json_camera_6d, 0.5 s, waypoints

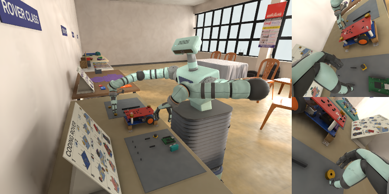R -239 108 1198, 2 94 35, 8 35 -93, 36, tips 12 15 105, 20 63 106, 5 64 105. L 95 120 828, 2 94 35, 91 13 -40, 50, tips 13 -8 104, 20 -70 105, 6 -71 105. Base. Camera 560, -1 -94 -35
{"right": {"position": [-0.239, 0.108, 1.198], "rotation": [0.996, -0.044, 0.073, 0.084, 0.349, -0.934], "gripper": 0.036, "thumb": [0.012, 0.015, 0.105], "index": [0.020, 0.063, 0.106], "middle": [0.005, 0.064, 0.105]}, "left": {"position": [0.095, 0.120, 0.828], "rotation": [0.420, -0.325, 0.847, 0.907, 0.132, -0.399], "gripper": 0.050, "thumb": [0.013, -0.008, 0.104], "index": [0.020, -0.070, 0.105], "middle": [0.006, -0.071, 0.105]}, "base": [0.000, 0.000, 0.000]}

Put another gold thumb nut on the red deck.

{"right": {"position": [-0.239, 0.133, 1.207], "rotation": [0.996, -0.039, 0.075, 0.084, 0.348, -0.934], "gripper": 0.028, "thumb": [0.012, 0.021, 0.105], "index": [0.020, 0.059, 0.106], "middle": [0.005, 0.061, 0.106]}, "left": {"position": [0.095, 0.120, 0.828], "rotation": [0.421, -0.326, 0.847, 0.907, 0.132, -0.400], "gripper": 0.050, "thumb": [0.013, -0.008, 0.104], "index": [0.020, -0.070, 0.105], "middle": [0.005, -0.071, 0.105]}, "base": [0.000, 0.000, 0.000]}
